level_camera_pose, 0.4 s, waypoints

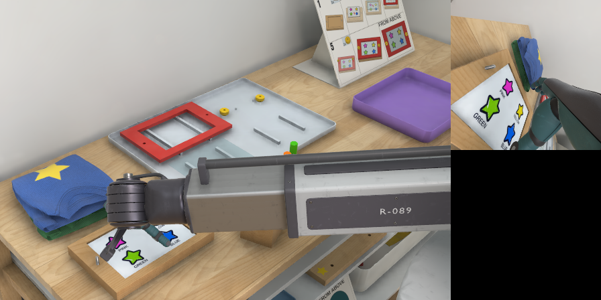R -141 781 875, 41 82 39, -70 2 71, 93, tips 15 -31 109, 22 123 105, 4 125 109, -12 126 106, -30 119 83. Base. Camera 842, 2 56 83, 100 -3 0
R465695469541582539430502571093t500500500i500500500m500500500r500500500l500500500 B500500500

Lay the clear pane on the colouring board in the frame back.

R465689469542582539430502571093t500500501m500499501r500499499
